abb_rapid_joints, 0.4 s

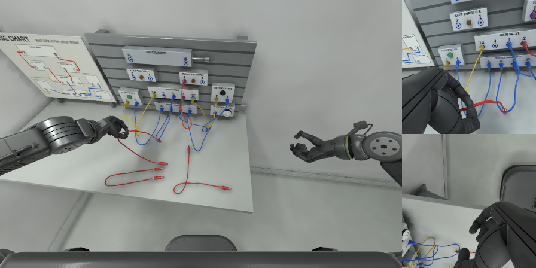R joints -29 66 27 122 97 -61 150, 427 -304 200, 66 74 -15, -20 -2 -98, 15, tips 14 20 91, 14 58 92, 5 37 62, -9 34 55, -18 33 50. L joints 57 84 -70 131 44 -47 94, 467 259 191, 17 -46 -87, -94 -35 0, 0, tips 15 -31 91, 16 -43 92, 5 -37 52, -9 -36 47, -18 -35 43. Torso joints 709. Base. Head 0 52. Camera 128 0 613, 62 0 -78, 0 -100 0
T_ROB_R: MoveAbsJ [-29.2,66.2,26.5,122.5,97.5,-60.7,150.1], vmax, fine, tool0;
T_ROB_R: g_MoveTo 14.7;
T_ROB_R: Set_thumb [14.0,20.3,90.7];
T_ROB_R: Set_index [14.0,58.4,91.6];
T_ROB_R: Set_middle [5.1,36.9,62.4];
T_ROB_R: Set_ring [-8.7,34.1,55.4];
T_ROB_R: Set_little [-18.1,32.9,50.0];
T_ROB_L: MoveAbsJ [56.7,83.5,-70.3,131.4,44.0,-47.5,94.1], vmax, fine, tool0;
T_ROB_L: g_MoveTo 0.0;
T_ROB_L: Set_thumb [14.6,-31.3,91.2];
T_ROB_L: Set_index [15.8,-43.0,92.4];
T_ROB_L: Set_middle [5.5,-37.5,52.4];
T_ROB_L: Set_ring [-8.9,-36.0,46.8];
T_ROB_L: Set_little [-18.4,-35.0,42.5];
Set_torso [709.1];
Set_base [0.0,0.0,0.0];
Set_head [-0.1,51.6];

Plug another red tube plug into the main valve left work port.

T_ROB_R: g_MoveTo 14.5;
T_ROB_R: Set_thumb [14.0,20.2,90.7];
T_ROB_R: Set_index [14.6,58.4,91.9];
T_ROB_R: Set_middle [5.0,36.1,61.6];
T_ROB_R: Set_ring [-8.7,34.1,55.5];
T_ROB_R: Set_little [-17.9,32.9,50.1];
T_ROB_L: MoveAbsJ [57.0,82.6,-70.0,130.8,44.3,-47.8,93.6], vmax, fine, tool0;
T_ROB_L: g_MoveTo 0.3;
T_ROB_L: Set_thumb [16.3,-42.2,84.8];
T_ROB_L: Set_index [18.7,-31.5,84.8];
T_ROB_L: Set_middle [5.4,-37.5,52.8];
T_ROB_L: Set_ring [-8.6,-35.8,46.9];
T_ROB_L: Set_little [-17.8,-34.2,43.1];
Set_head [-0.1,51.4];
